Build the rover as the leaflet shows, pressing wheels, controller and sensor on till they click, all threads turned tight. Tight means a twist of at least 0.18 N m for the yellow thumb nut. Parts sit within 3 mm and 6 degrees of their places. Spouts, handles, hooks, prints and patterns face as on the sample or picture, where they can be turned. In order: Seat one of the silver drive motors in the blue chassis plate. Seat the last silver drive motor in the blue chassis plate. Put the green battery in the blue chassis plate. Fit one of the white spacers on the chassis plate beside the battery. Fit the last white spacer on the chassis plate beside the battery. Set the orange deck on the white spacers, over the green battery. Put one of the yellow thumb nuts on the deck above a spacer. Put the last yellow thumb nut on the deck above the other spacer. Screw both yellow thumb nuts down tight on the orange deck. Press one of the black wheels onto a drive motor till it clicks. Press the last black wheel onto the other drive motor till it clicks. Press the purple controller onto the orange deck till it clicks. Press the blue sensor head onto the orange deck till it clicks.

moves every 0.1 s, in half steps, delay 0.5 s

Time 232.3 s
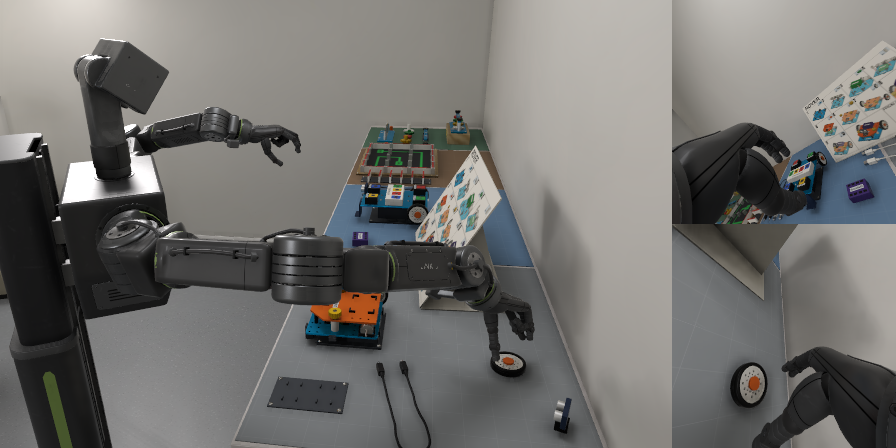C522 R577646460525593473576498565080t513493604i520585606m505586605r492534555l482533550e489584416 L468596603554583516421556476044t513489604i520433605m505432605r492466555l482467550e359593621

R500498497 L498500497
hold
hold
L499498498
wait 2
R500528517
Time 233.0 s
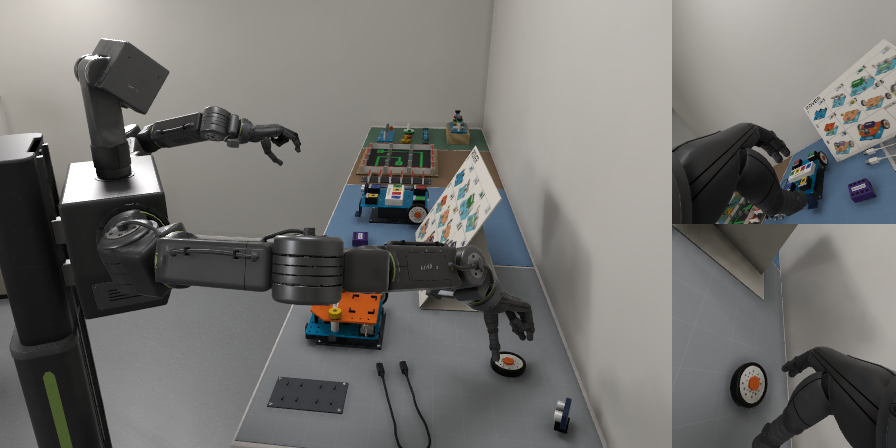C522 R577646460525593472576498565080t513493604i520585606m505586605r492534555l482533550e489584416 L468596604554583516421556476044t513489604i520433605m505432605r492466555l482467550e359593621

R502552533
R502562533
R502552519
R499536506
R497524500
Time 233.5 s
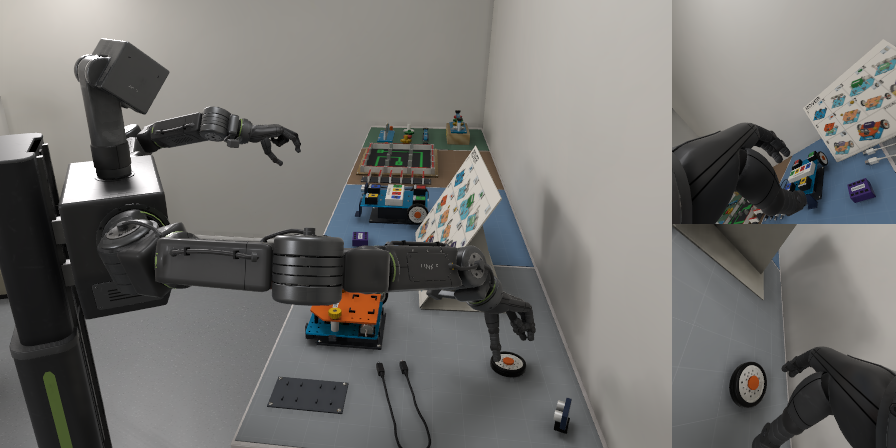C522 R577646460525593473576498565080t513493604i520585606m505586605r492534555l482533550e489585416 L468596603554583516421556476044t513489604i520433605m505432605r492466555l482467550e359593621

hold
hold
hold
Rt500503501i500500499m500498500
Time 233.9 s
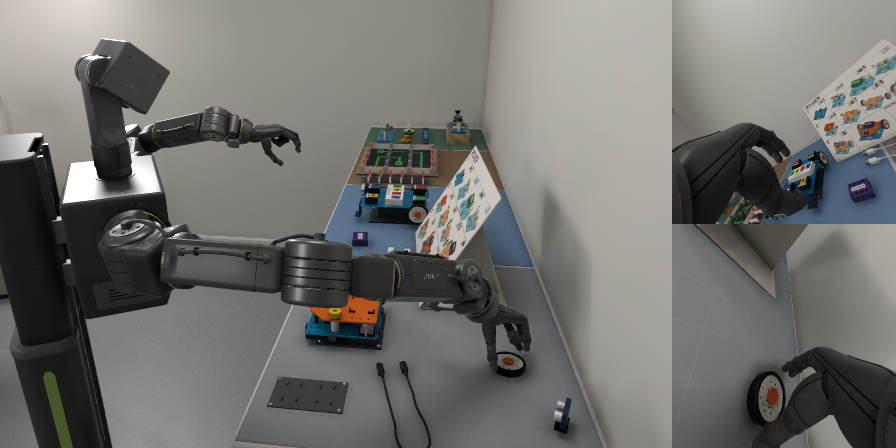C522 R578656465525593472576499565080t513493604i520585606m505586605r492534555l482533550e491589421 L469596604553583516421556476044t513489604i520433605m505432605r492466555l482467550e359593621

Rt500509501i500494500m500492500
Rt500512500i500491499m500489500
Rm500489500
Rt500507499m500490500
Rt500499500i500505500m500500499
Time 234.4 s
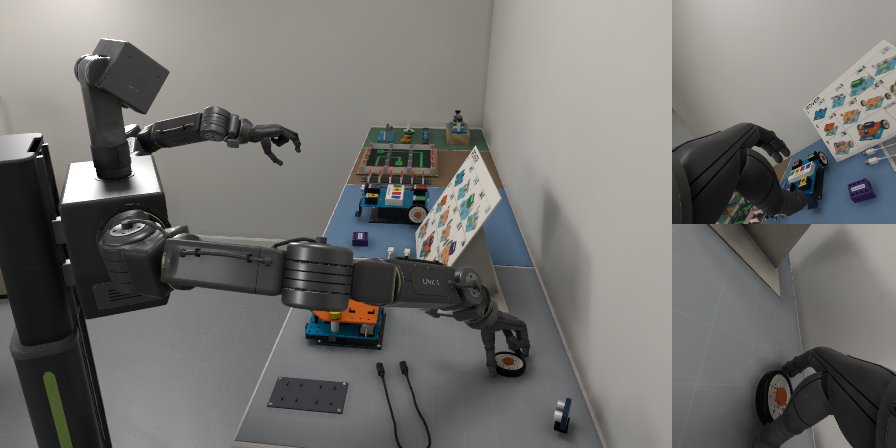C522 R578658465525593472576498565080t513493604i520585606m505586605r492534555l482533550e492590422 L468596604554583516421556476044t513489604i520433605m505432605r492466555l482467550e359593621

Rt500512500i500499501m500496499r500500499l501500499
Rt501524498i500492501m500490498r500500497l501500498
Rt501531496i499486501m500485498
Rm500484498l500500498
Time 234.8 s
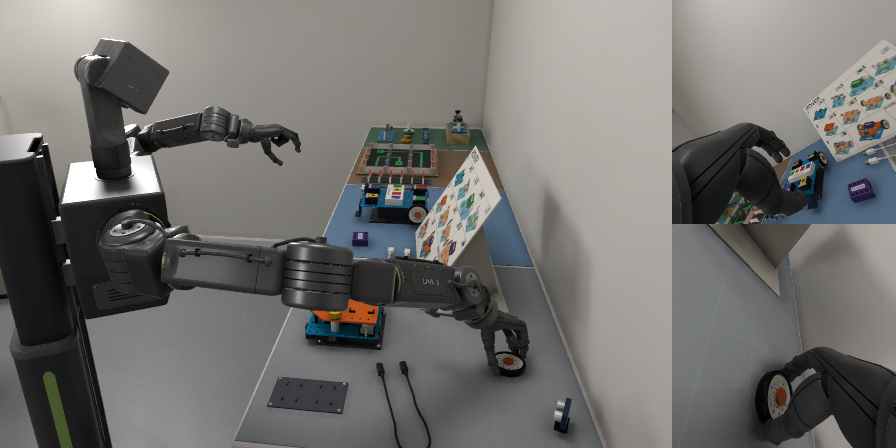C522 R578658465525593473576498565061t513503605i519576606m505576605r492534555l482533550e492590422 L468596604554583516421556476044t513489604i520433605m505432605r492466555l482467550e359593621

Rt501530495i499485500m500481497r500500498l500500498
Ri499485499r500500498
Rr500500498l501500498
Ri499487499r500500498
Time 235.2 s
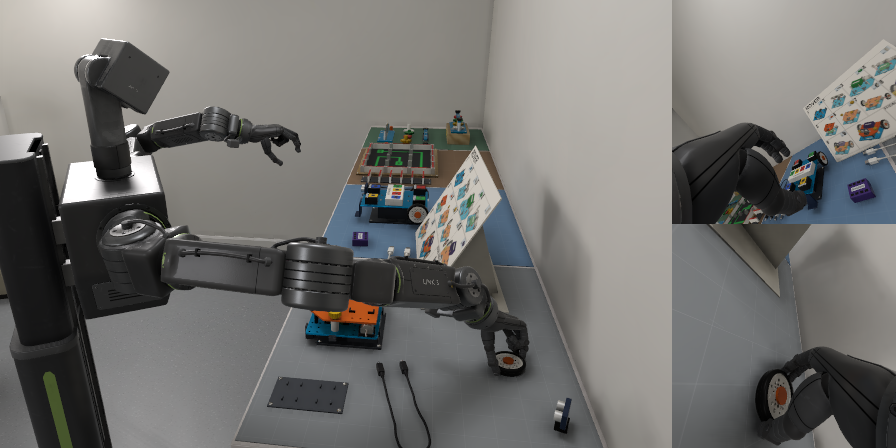C522 R578658465525593473576498565059t513505605i520577606m505576605r492534554l482533549e492590421 L468596603554583516421556476044t513489604i520433605m505432605r492466555l482467550e359593621

hold
R496484498501500502500r500500498l500500498
R493460498505504504500
R482444496515508506500e489476476
R467448492527514510500e478474457
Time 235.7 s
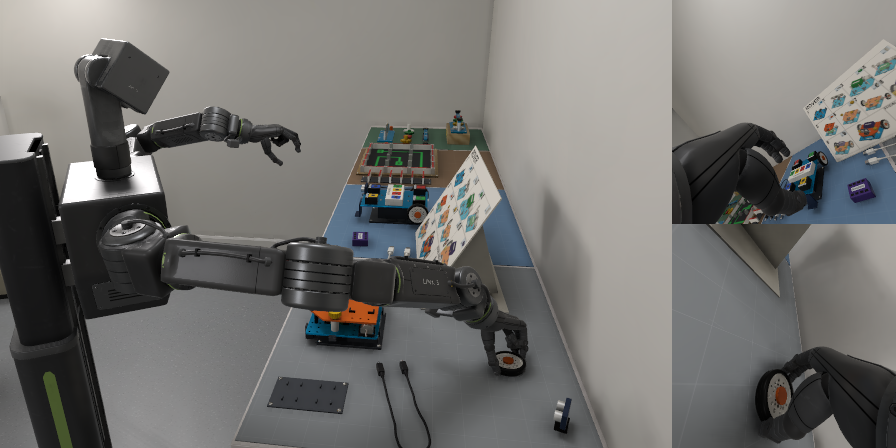C522 R578658465525593473576498565057t513506605i520576606m505575605r492534551l482533546e492590421 L468596604554583516421556476044t513489604i520433605m505432605r492466555l482467550e359593621

R450462490537518512500
R440476487540520513500r500501499l500501500
R435484486541520514500
R432490486541520514500
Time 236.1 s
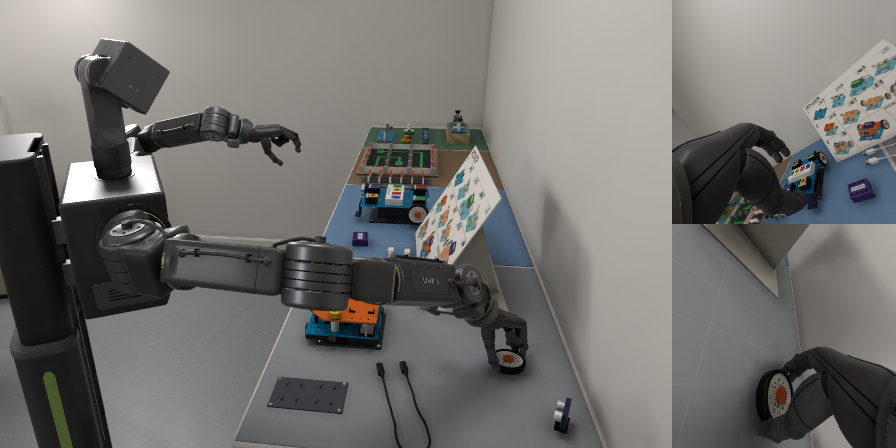C522 R577656465524593473577498564057t513506605i520576606m505575605r492533549l482533544e491589421 L468596604554583516421556476044t513489604i520433605m505432605r492466555l482467550e359593621

R429494486542518516500
R429498486542518516500
R429498486540518517500
R429500486540520520500
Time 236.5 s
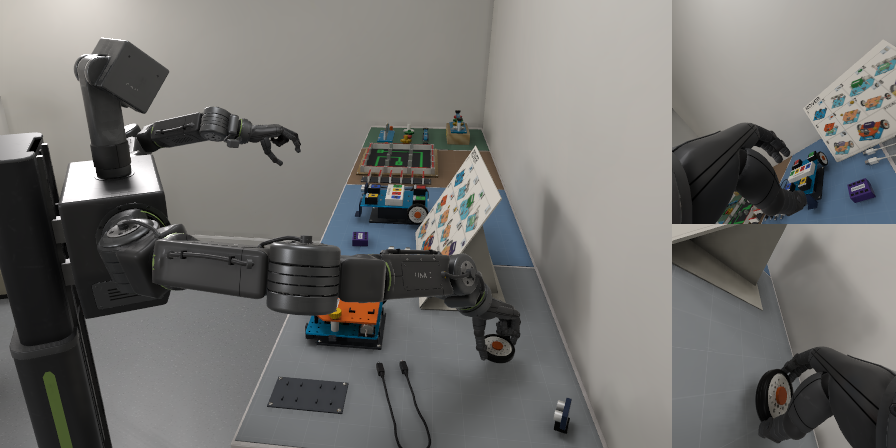C522 R571649464518597486582493557057t513506605i520576606m505575605r492533548l482533544e487586412 L468596604554583516421556476044t513489604i520433605m505432605r492466555l482467550e359593621

R428500487540520520500
R429500486540520523500
R430502487538518524500
R433502488536518525500
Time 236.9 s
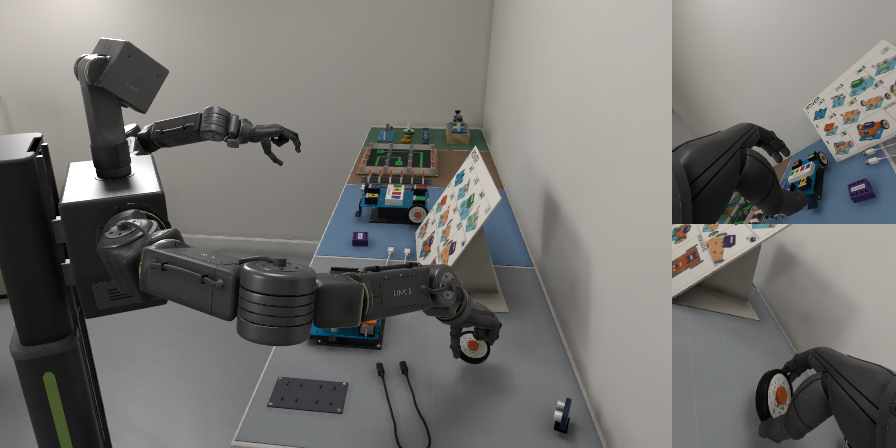C522 R560648462510599509588488545057t513506605i520576606m505575605r492534548l482534544e479588399 L468596603554583516421556476044t513489604i520433605m505432605r492466555l482467550e359593621

R434502489536520525500
R437502490535520526500
R440502493535520526500
R441500494533520528500
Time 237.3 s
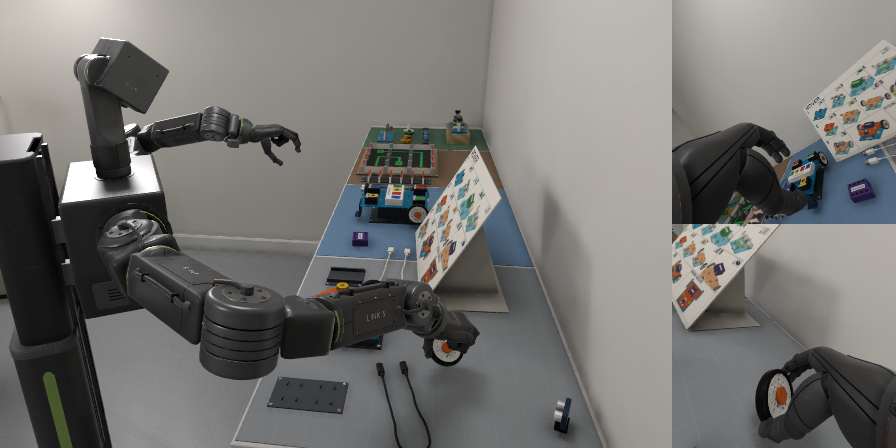C522 R546647461501594534595489529057t513506605i520576606m505575605r492534548l482534544e469592390 L468596603554583516421556476044t513489604i520433605m505432605r492466555l482467550e359593621

R440502497533522528500
R443502500533522528500
R445502504532522526500
R449502508530524527500
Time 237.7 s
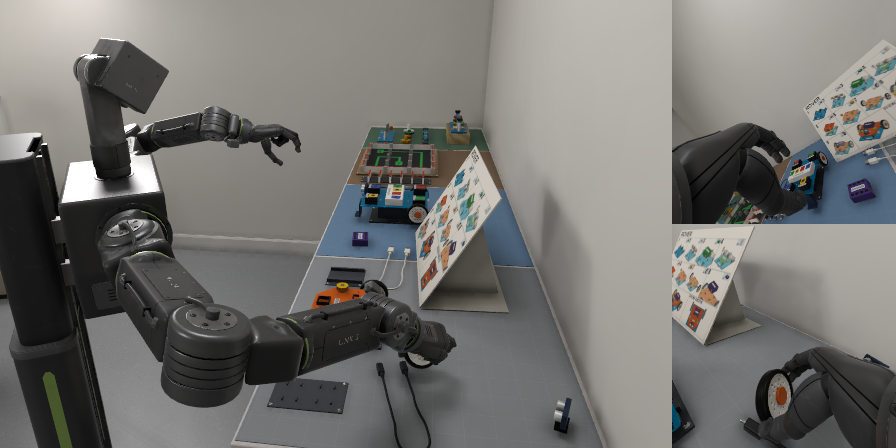C522 R535648459492584554599498517057t513506605i520576606m505575605r492534548l482534544e460595383 L468596603554583516421556476044t513489604i520433605m505432605r492466555l482467550e359593621

R451502514530524527500e466510488
R457502522530524527500e477510492
R462502529531524524500e486508495
R465504534531526524500
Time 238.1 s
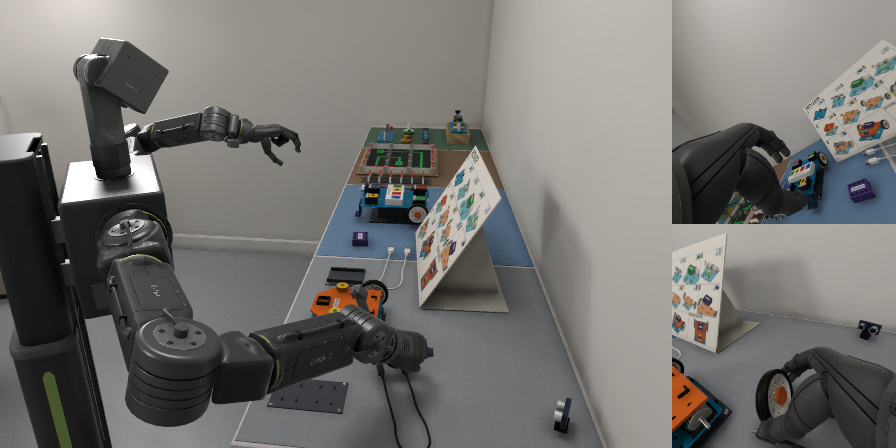C522 R525648459488570571599512505057t513506605i520576606m505575605r492534548l482534544e452597379 L468596603554583516421556476044t513489604i520433605m505432605r492466555l482467550e359593621

R471510534530526523500
R476520531527524522500
R482520523520518517500
R488514514
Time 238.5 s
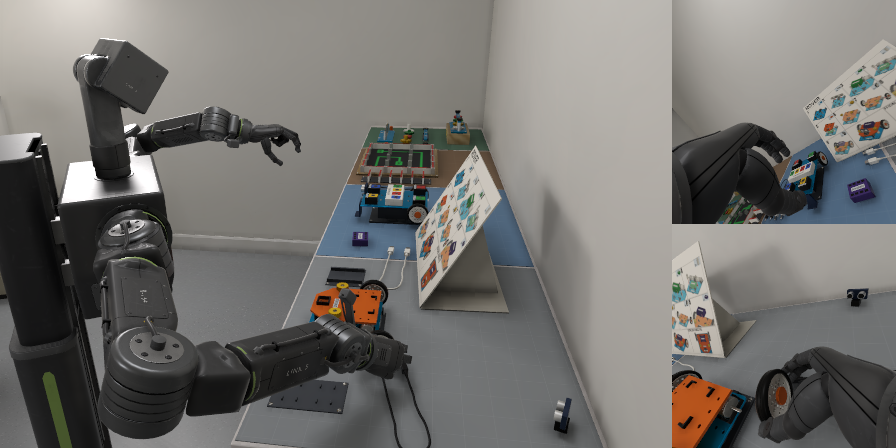C522 R517648461489556582596526495057t513506605i520576606m505575605r492534548l482534544e446599377 L468596603554583516421556476044t513489604i520433605m505432605r492466555l482467550e359593621

R494504505505504504500
hold
hold
hold
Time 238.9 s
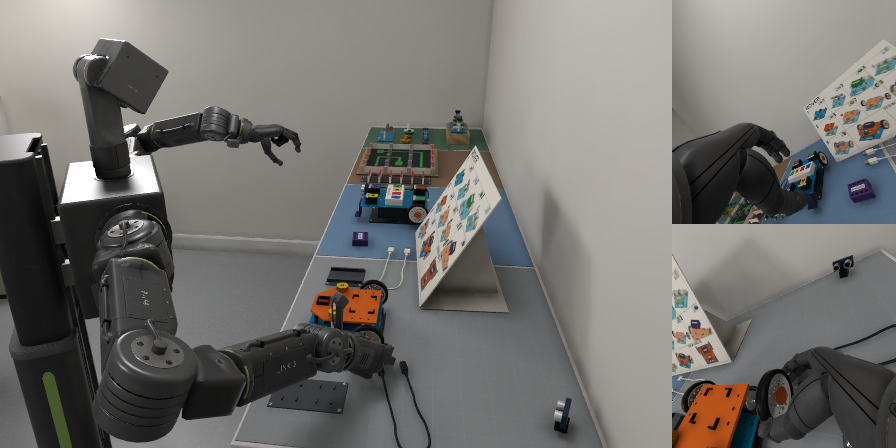C522 R512649468497537593590542486057t513506605i520576606m505575605r492534548l482534544e446599377 L468596603554583516421556476044t513489604i520433605m505432605r492466555l482467550e359593621

R503498508
R504498515497498500500
R505498516
R502498513
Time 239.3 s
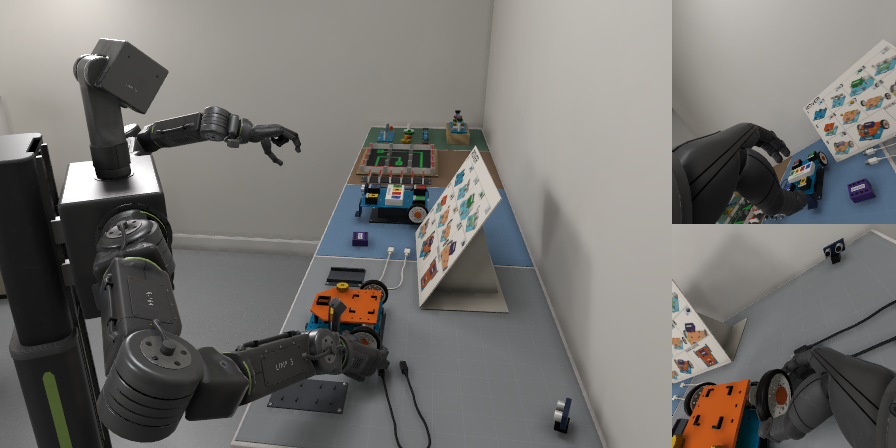C522 R511651469500532595587547485057t513506605i520576606m505575605r492534548l482534544e447600377 L468596603554583516421556476044t513489604i520433605m505432605r492466555l482467550e359593621

R501498512
R500498510
R500498510
R500498510
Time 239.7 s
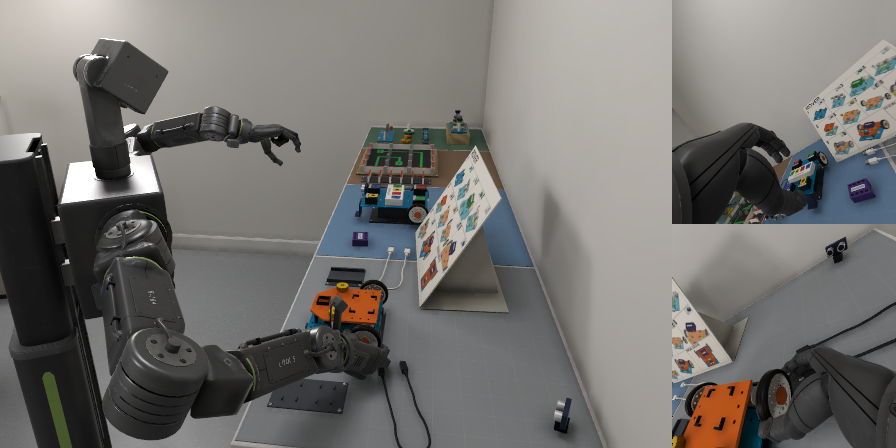C522 R511651471499533595587547485057t513506605i520576606m505575605r492534548l482534544e448599377 L468596603554583516421556476044t513489604i520433605m505432605r492466555l482467550e359593621

hold
R498498504
hold
hold
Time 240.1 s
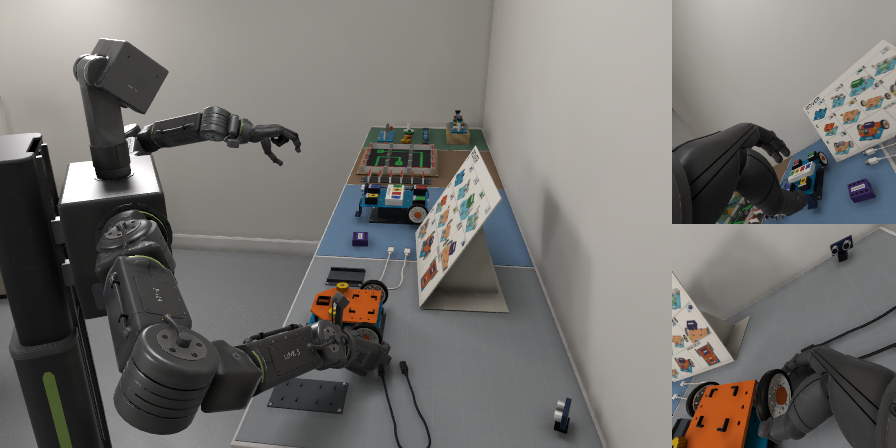C522 R512651473499533594587547485057t513506605i520576606m505575605r492534548l482534544e451599379 L468596603554583516421556476044t513489604i520433605m505432605r492466555l482467550e359593621

R499498506t503537491i498483500m500478496r500501500l500501499
R500498510t503536492m500480496l500501500
R500498510t501512499i500494500m500493499l500500501
Rt500499500i501500500m500501500r500499500l500499500
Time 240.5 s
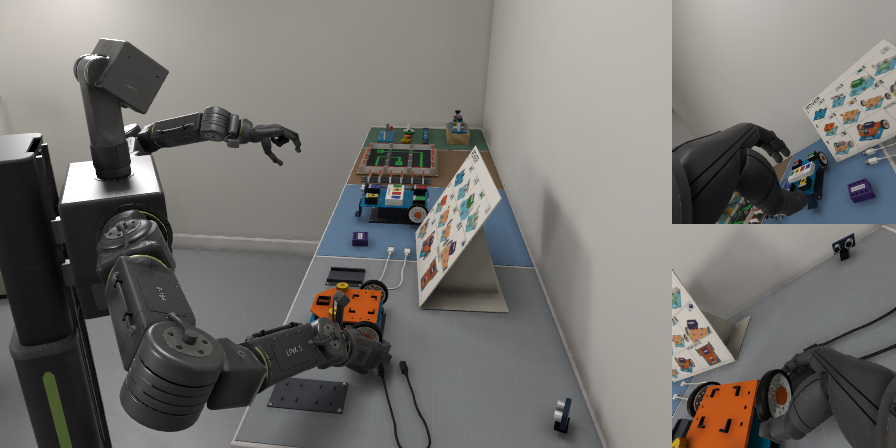C522 R512651474499533594587547485057t512506605i520576605m505575605r492534548l482534544e452598379 L468596603553583516421556476044t513489604i520433605m505432605r492466555l482467550e359593621

Rt500498500i500501500m500501500l500499500
Rt500498500i500502500m500502500
Rt500498500i500502500m500502500
Rt500494500i500506500m500505500r500500501l501500501
Rt500492500i500507500m500506500l500500502
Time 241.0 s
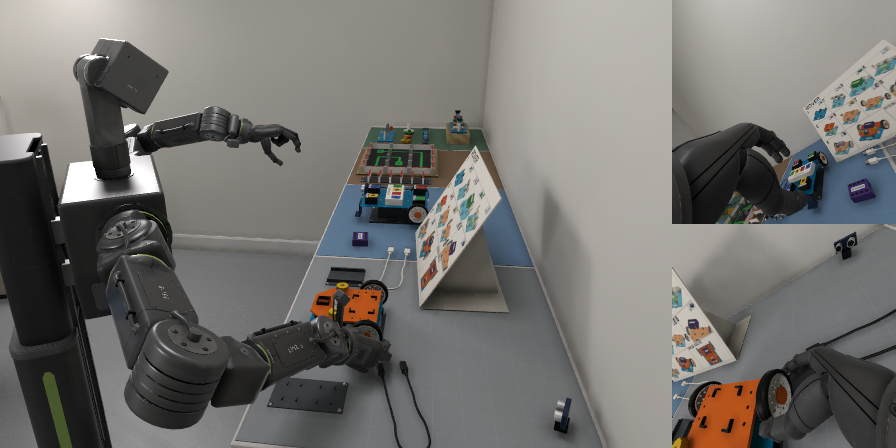C522 R512651475499533594587547485057t513506605i520576606m505575605r492535548l482535543e454598380 L468596603554583516421556476044t513489604i520433605m505432605r492466555l482467550e359593621

Ri500504500m500504500r500500504l500499502
Ri500499500l500499505
R498498497t501500500
R496498485r500500502
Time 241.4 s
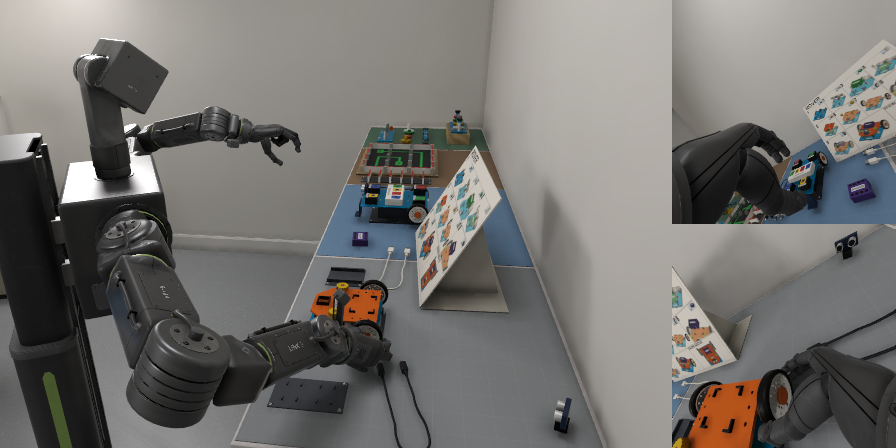C522 R512650475499533594587547485063t512503605i520579606m505578605r492534548l482534543e454598380 L468596603554583516421556476044t513489604i520433605m505432605r492466555l482467550e359593621

R494498472
R493500470r500500502l500500501
R490498477t500502500i500498500m500497500r500500503
R480494490t500504500i500496500m500495500
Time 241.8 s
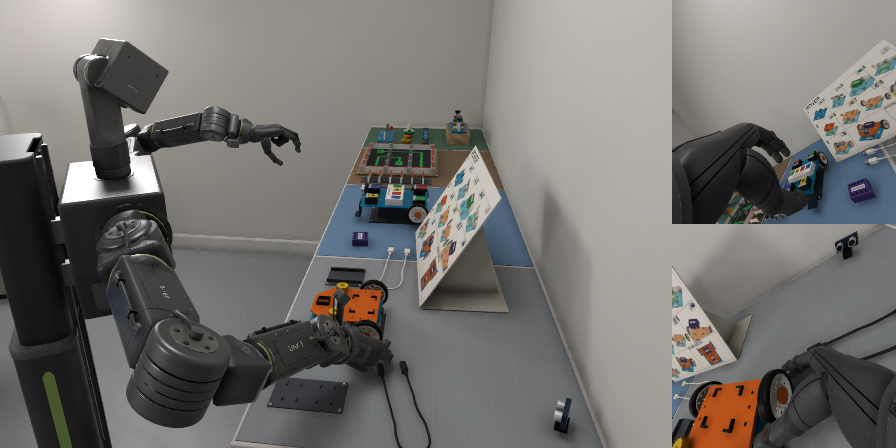C522 R512650475499533594587547485077t512495605i520584606m505583605r492534551l482533546e454598380 L468596603554583516421556476044t513489604i520433605m505432605r492466555l482467550e359593621

R466490498t500504500m500495500e474502489
R454486502t500504500i500497500m500495500e469500488
R452484503t500504500i500497500m500496500
R466488505t500504500i500497500
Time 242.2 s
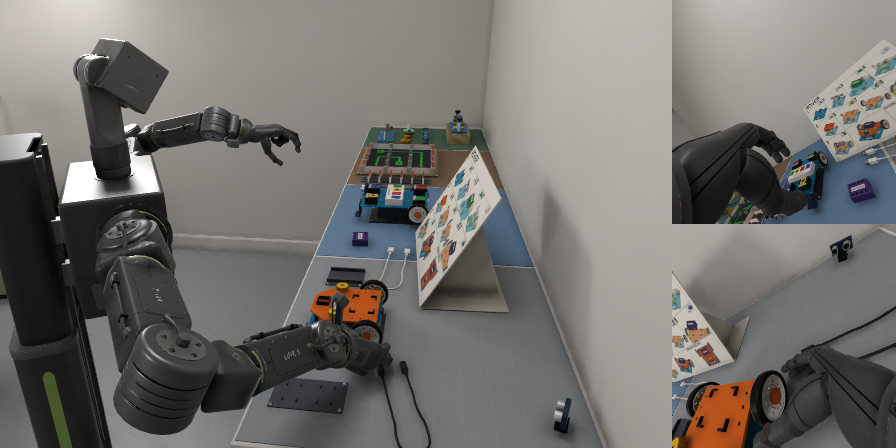C522 R512650472499533594587547485075t513495605i520583606m505583605r492534553l482533549e450599378 L468596603554583516421556476044t513489604i520433605m505432605r492466555l482467550e359593621

R482494509t500501500i500500499m501500500
R495498514t500511500i500496500m500494500r500500499l501500499
R500500517t500501500i500499500m500499500r499500500l501500500
R502500519t500507500i500495501m500496500r500500499
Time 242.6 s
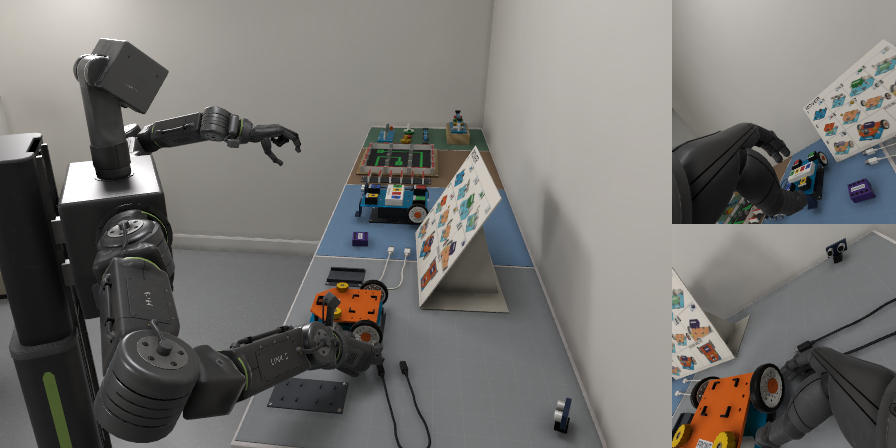C522 R507649471499533594587547485066t513500605i520579606m505578605r492534556l482533550e445599376 L468596603554583516421556476044t513489604i520433605m505432605r492466555l482467550e359593621

R501498522t500496500i500499500m500502500r500500501
R502498529
R502500533i501500500
R502500539
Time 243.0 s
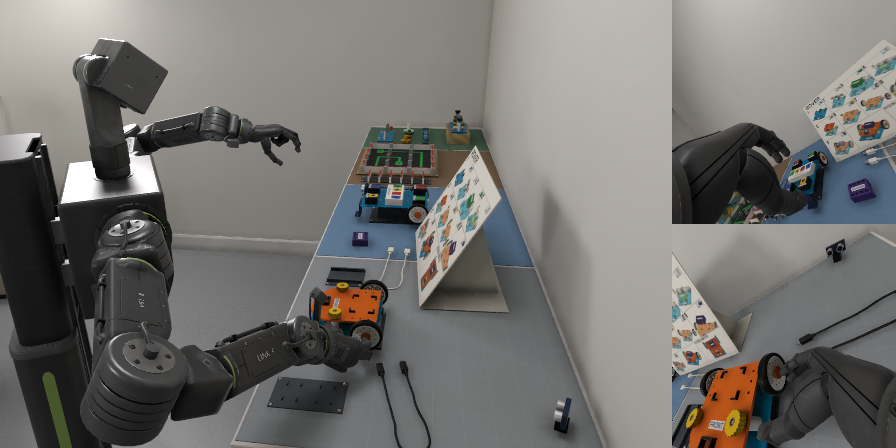C522 R503648472499533594587547485060t513503605i520577605m505576605r492534556l482533550e443600376 L468596603554583516421556476044t513489604i520433605m505432605r492466555l482467550e359593621

R501500542r500500499
R501500542i503501501
R500502537
R503500508498500501500i505500502 B500500500
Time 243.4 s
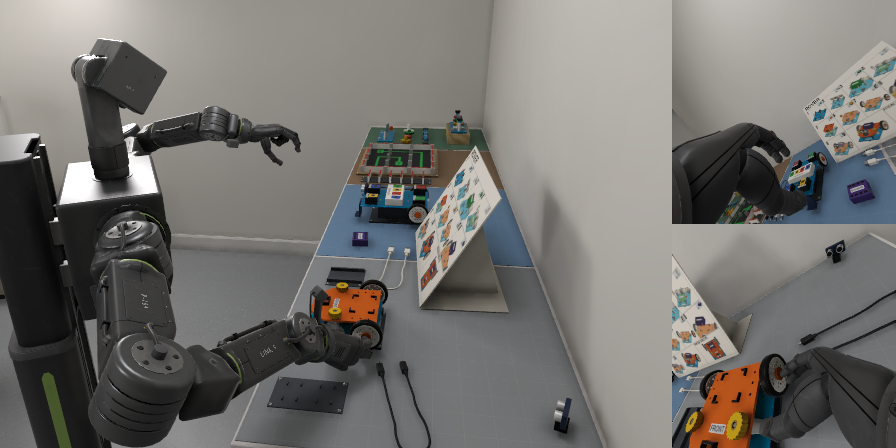C522 R503648473500533594587546483054t513507605i519574605m505573605r492534556l482533550e446600376 L468596602554583516421556476044t513489604i520433605m505432605r492466555l482467550e360593621

R503502508
Ri506500502
Ri505502501
Ri506503501
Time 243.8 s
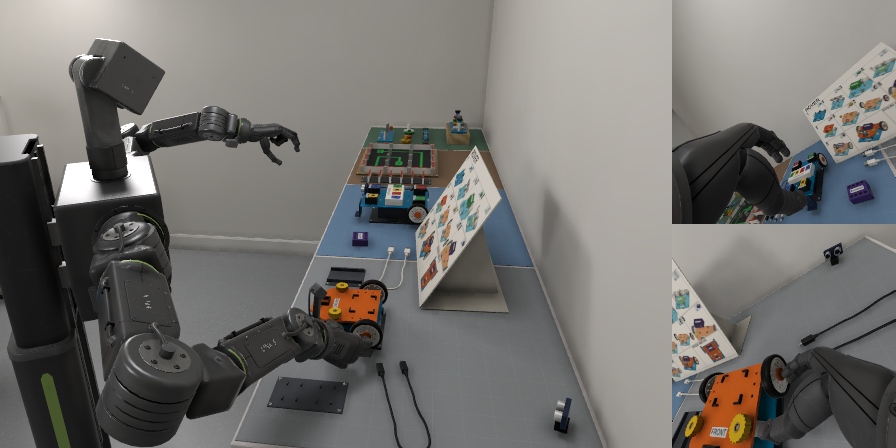C522 R504647474503534594587546480058t513504605i517575604m505574605r492534555l483533550e448599377 L468595602554583516421556477044t513489604i520433605m505432605r492466555l482467550e359593621

hold
R501498512
R500498510i505504499
Ri505505499
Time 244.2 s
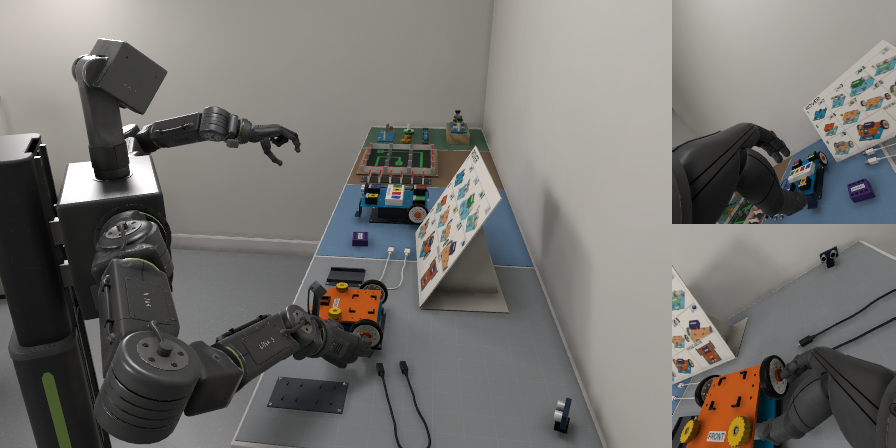C522 R504648474506536593586546477057t513504605i518573605m505574605r492534555l483533550e446600377 L468596603554583516421556476044t513489604i520433605m505432605r492466555l482467550e359593621

R499498506i505505499
hold
R498498501
R498498501
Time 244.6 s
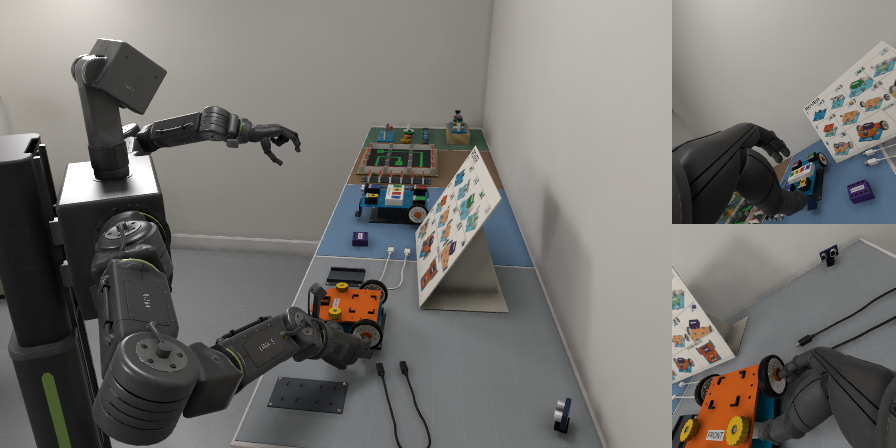C522 R504648473505535593586546478057t513504605i519572606m505574605r492534555l483533550e446600377 L468596603554583516421556476044t513489604i520433605m505432605r492466555l482467550e360593621

R497500500
R494502495503492500500i501501500
R494502485504486499500t500497500i500503500m500503500
R506502481506486498500t500491499i499508499m500508500
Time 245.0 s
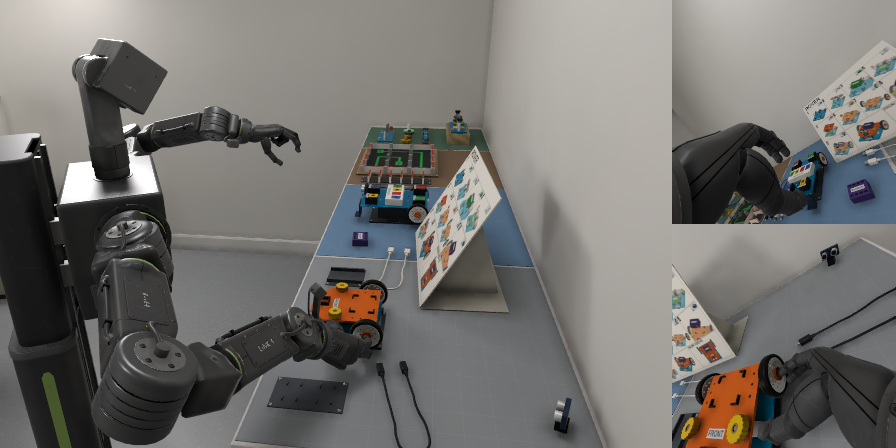C522 R504648473504535593586547479058t513504605i521575605m505574605r492534555l483533550e446600376 L468596603554583516421556476044t513489604i520433605m505432605r492466555l482467550e360593621

R525504484i497506500m500509500
R540510490i497503500m500506500
R545514494
R536510498t500499500
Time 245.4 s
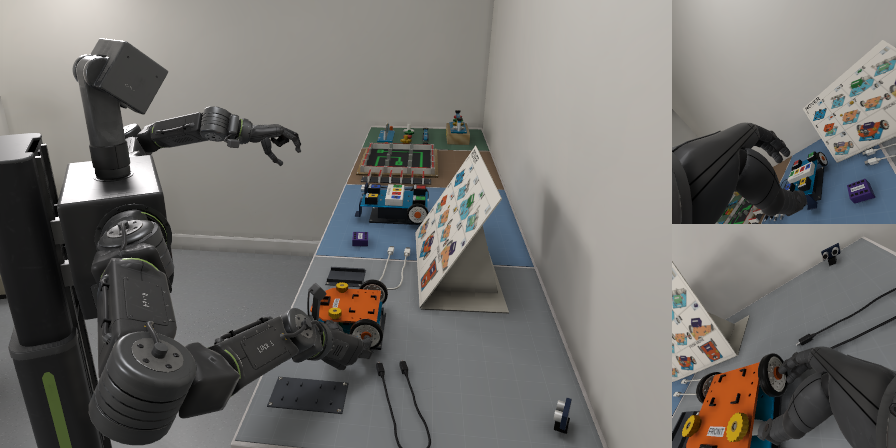C522 R503648473503535594586546480059t513504605i524578605m505574605r492534555l483533550e445600376 L469596603554583516421556476044t513489604i520433605m505432605r492466555l482467550e360593621

R521504504
R510500513
R505498524
R504500525
